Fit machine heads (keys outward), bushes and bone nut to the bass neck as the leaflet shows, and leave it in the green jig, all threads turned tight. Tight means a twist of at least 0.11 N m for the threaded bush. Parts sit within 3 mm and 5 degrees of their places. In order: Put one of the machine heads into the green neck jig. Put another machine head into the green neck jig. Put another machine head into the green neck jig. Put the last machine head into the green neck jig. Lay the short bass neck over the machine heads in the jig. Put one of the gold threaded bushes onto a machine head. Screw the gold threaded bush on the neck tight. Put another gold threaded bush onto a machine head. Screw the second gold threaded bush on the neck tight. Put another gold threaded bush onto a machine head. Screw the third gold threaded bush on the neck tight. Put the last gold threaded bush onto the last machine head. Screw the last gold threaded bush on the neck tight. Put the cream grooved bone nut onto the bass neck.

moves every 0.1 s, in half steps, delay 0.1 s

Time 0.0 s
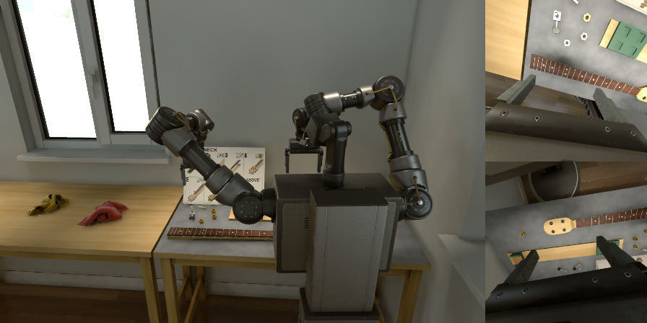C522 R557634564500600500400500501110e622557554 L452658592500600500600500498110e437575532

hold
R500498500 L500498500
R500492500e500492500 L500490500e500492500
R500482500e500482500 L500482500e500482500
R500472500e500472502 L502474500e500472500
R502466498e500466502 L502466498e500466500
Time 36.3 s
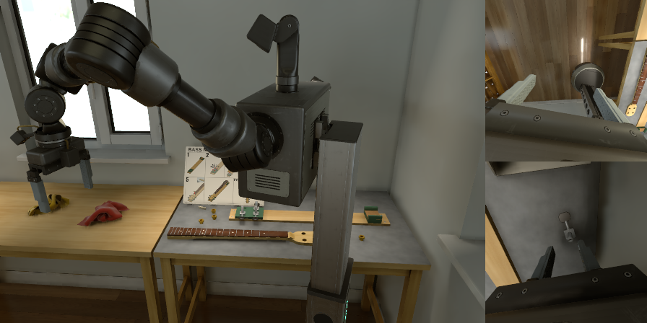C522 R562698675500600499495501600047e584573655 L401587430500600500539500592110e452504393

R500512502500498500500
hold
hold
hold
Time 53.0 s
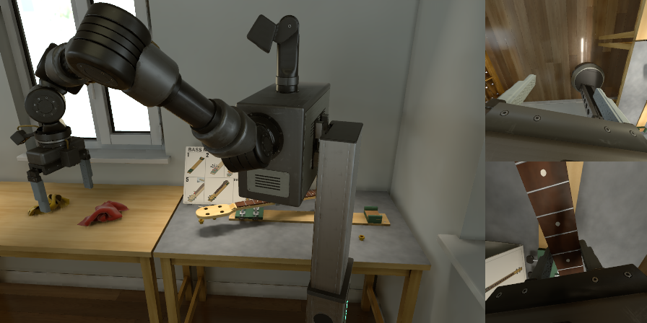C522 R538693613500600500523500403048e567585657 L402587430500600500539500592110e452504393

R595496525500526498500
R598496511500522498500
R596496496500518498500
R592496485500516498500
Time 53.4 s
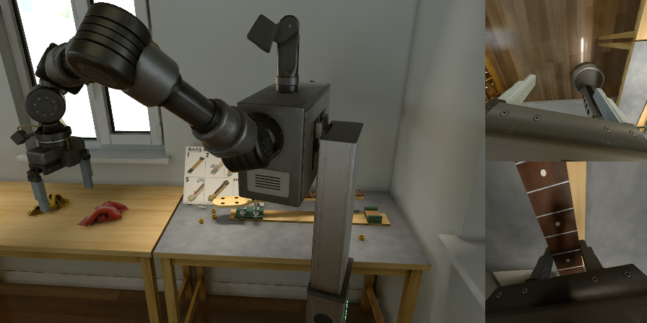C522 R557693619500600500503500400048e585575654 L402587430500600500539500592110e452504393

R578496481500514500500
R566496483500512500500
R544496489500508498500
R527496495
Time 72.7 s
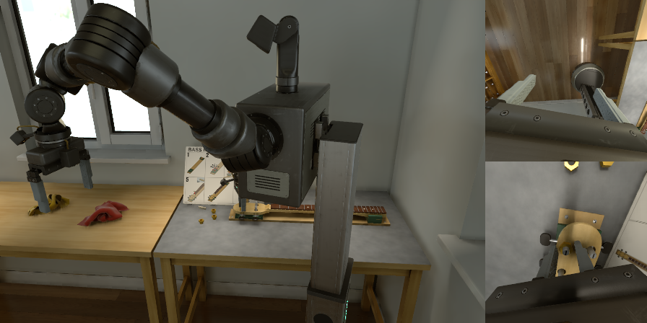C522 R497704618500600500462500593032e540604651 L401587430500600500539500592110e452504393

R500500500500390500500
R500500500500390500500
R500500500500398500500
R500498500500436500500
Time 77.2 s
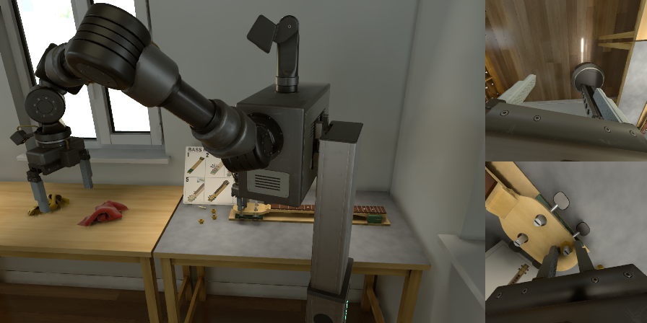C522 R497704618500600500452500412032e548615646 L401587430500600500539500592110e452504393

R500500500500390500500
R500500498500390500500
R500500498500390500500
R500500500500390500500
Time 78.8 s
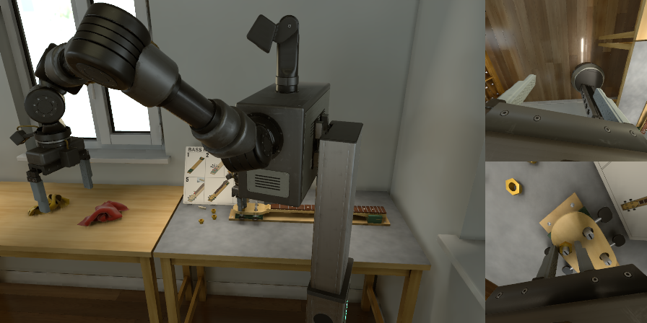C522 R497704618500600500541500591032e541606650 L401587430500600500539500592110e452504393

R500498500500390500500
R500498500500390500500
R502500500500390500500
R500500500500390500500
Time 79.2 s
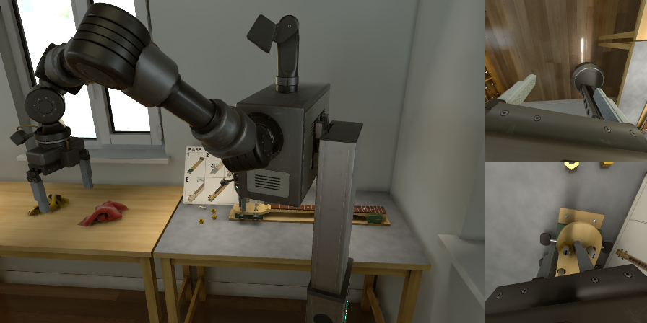C522 R497704618500600500463500593032e540605650 L401587430500600500539500592110e452504393

R500500500500388500500
R500500500500390500500e487486504
R500500500500398500500
R500500500500434500500
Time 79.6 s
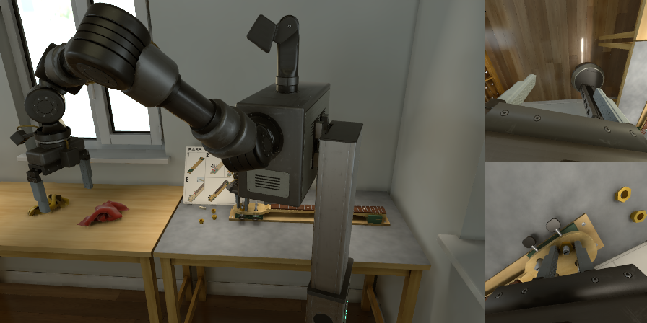C522 R497704618500600500407500537032e538603651 L401587430500600500539500592110e452504393

hold
hold
R500498500500500500468
hold
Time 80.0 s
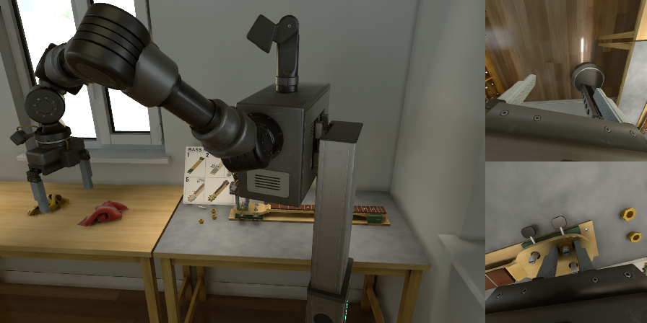C522 R497704618500600500402500518032e537602651 L401587430500600500539500592110e452504393

hold
hold
hold
hold
R500500500500546500500
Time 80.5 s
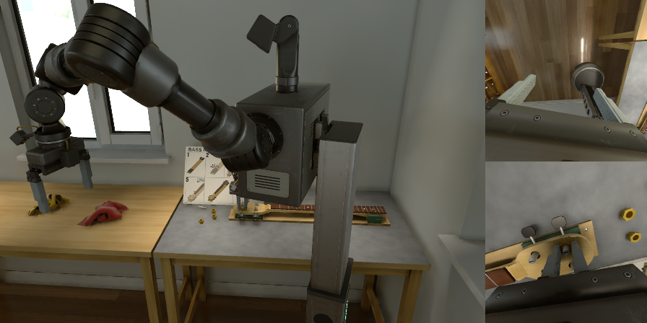C522 R497704618500600500402500518021e537601651 L401587430500600500539500592110e452504393

R500500500498590500500
R500500500500608500500
R500502500500610500500
R500502500500610500500
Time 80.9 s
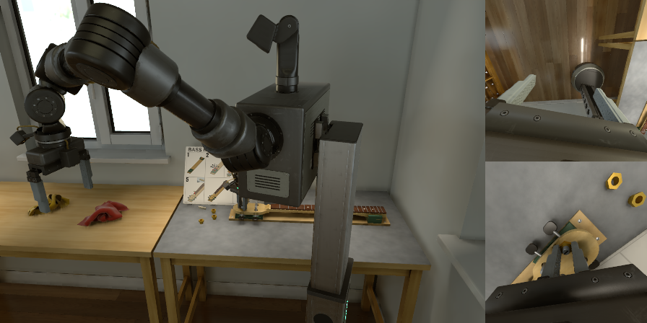C522 R497704618500600500430500572021e539603651 L401587430500600500539500592110e452504393

R500502500500610502500
R500502500500610500500
R500502500500610500500e504506499
R500502500500610500500
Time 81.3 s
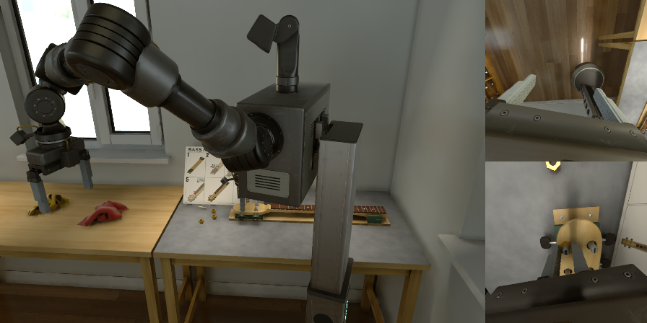C522 R497704617500600500513500599021e541606650 L402587430500600500539500592110e452504393

R500502502500610500500
R500502502500610500500
R500502502500612500500
R500502502502610500500
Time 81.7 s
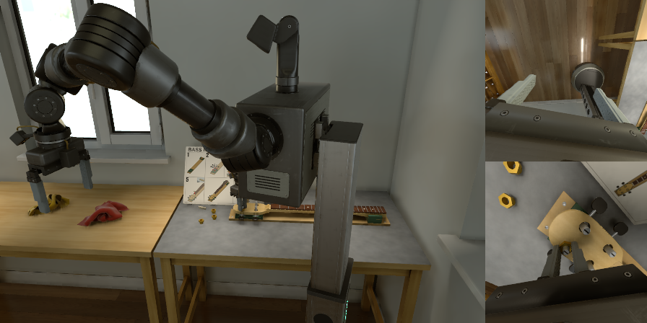C522 R497704617500600499581500559021e542608649 L402587429500600500539500592110e452504393

R500502502502610500500
R500502502500610500500
R502502502500610500500
R502502502502610500500
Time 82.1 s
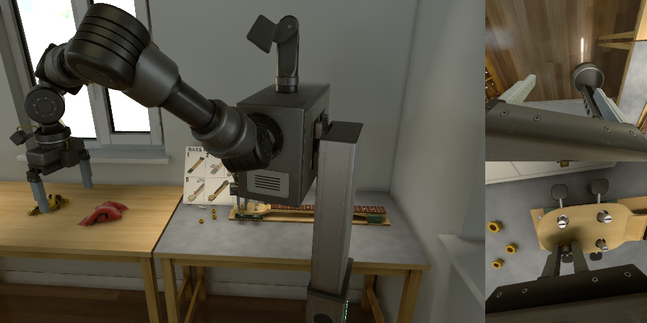C522 R497704617500600499600500492021e544610648 L401587430500600500539500592110e452504393

R502502502502610500500e505506497
R502502502500610500500
R502502502500610500500
R502502502500610500500
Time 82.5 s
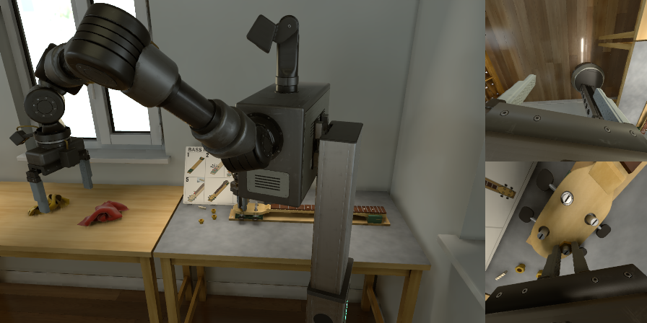C522 R497704617500600499564500423021e545611648 L401587430500600500539500592110e452504393

R502502502500610500500
R502502502500610498500
R502502500500610498500
R502502500500610500500
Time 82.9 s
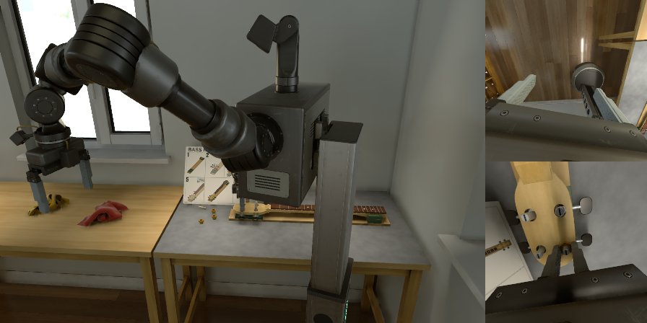C522 R497704618500600500488500401021e547614646 L401587430500600500539500592110e452504393

R502502500500602500511
R502502500500566500500
R502502500500524500500e498496502
R500500500500504500500
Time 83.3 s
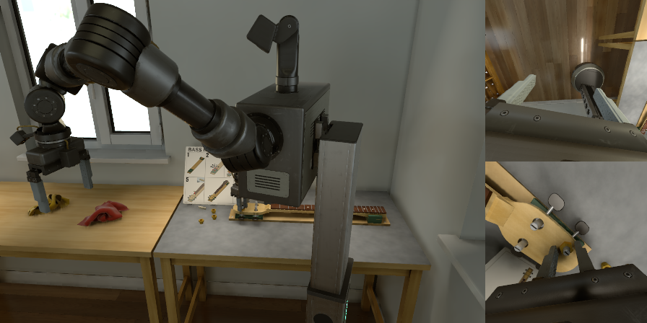C522 R497704618500600500435500424032e548616645 L401587430500600500539500592110e452504393

R498498500500494500500
R500500500500458500500
R500500500500418500500
R502500500500398500500
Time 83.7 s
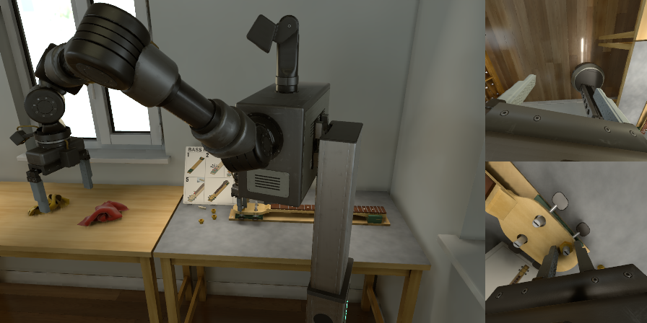C522 R497704618500600500460500408032e547614646 L401587430500600500539500592110e452504393

R500498500500396500500
R500498500500396500500
R500500500500396500500
R500500500500398500500
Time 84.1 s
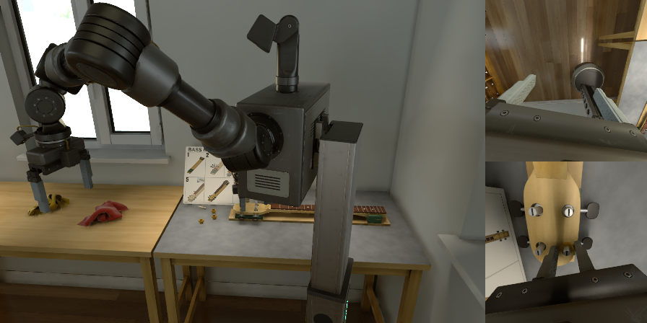C522 R497704618500600500525500403032e546613647 L401587430500600500539500592110e452504393

R500500500500396500500
R500500500500394500500
R500500500502396500500
R500500500502396500500e491486507
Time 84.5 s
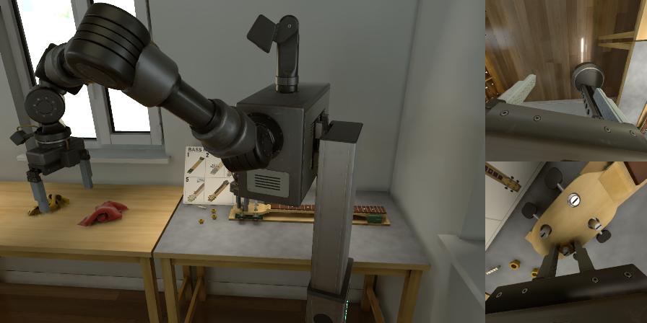C522 R497704618500600500585500447032e545611647 L401587430500600500539500592110e452504393

R500500498500396500500
R500498500500396500500
R500500500500396500500
R500500500500396500500
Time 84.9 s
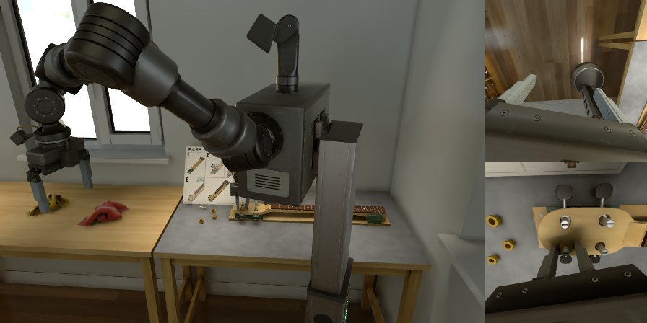C522 R497704618500600500598500520032e543609649 L401587430500600500539500592110e451504393

R500500500500396500500
R500498500500398500500
R500498500500396500500
R502500500500396500500
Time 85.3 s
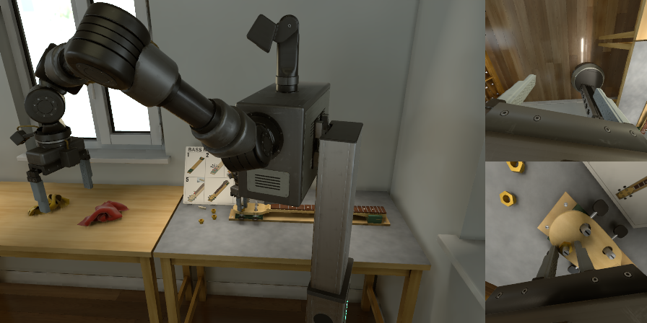C522 R497704618500600500557500582032e542607649 L401587430500600500539500592110e451504393

R500500500500396500500
R500500500500396500500e489486506
R500500500500402500500
R500500500500438500500
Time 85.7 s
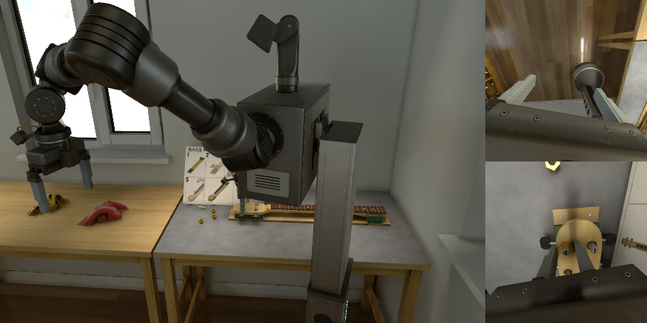C522 R497704618500600500485500599032e540605650 L402587430500600500539500592110e451504393

hold
hold
R500500500500500500468
hold
hold
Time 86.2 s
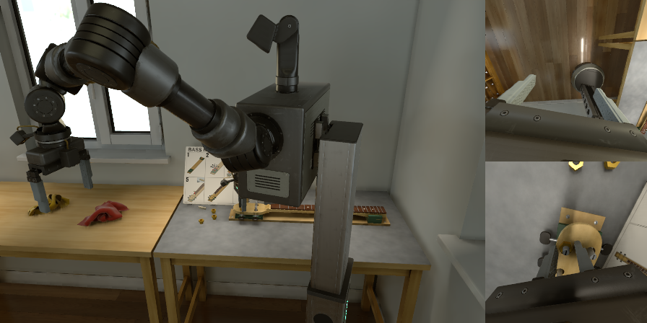C522 R497704618500600500467500594032e540604650 L401587430500600500539500592110e452504393

hold
hold
hold
R500498500500508500500
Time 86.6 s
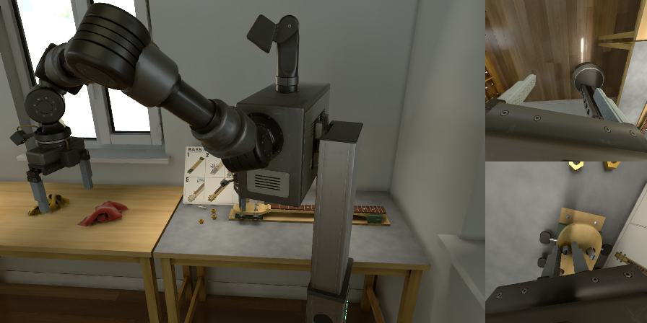C522 R497704618500600500467500594021e540604650 L401587430500600500539500592110e452504393

R500498500500542500500
R500500500500580500500
R500500500500598500500
R500500502500600500500
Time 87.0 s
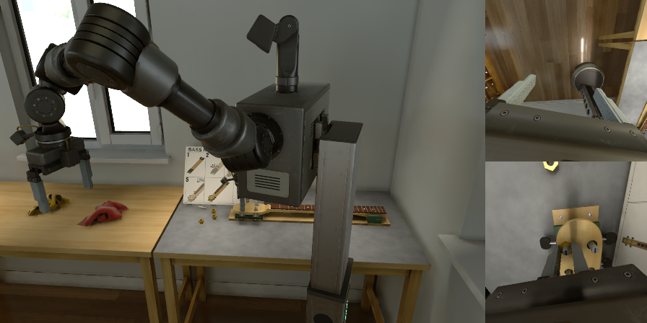C522 R497704617500600500505500600021e540605650 L401587430500600500539500592110e452504393

R500500502500602500500
R500500502500602500500
R500500502502602500500
R500500502502604500500
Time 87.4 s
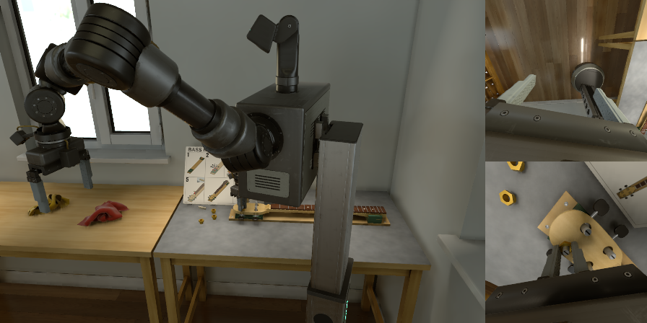C522 R497704617500600499571500570021e542607649 L401587430500600500539500592110e452504393

R502500502502604500500e504504499
R502500502500602500500
R502500502500602500500
R502500502500602500500
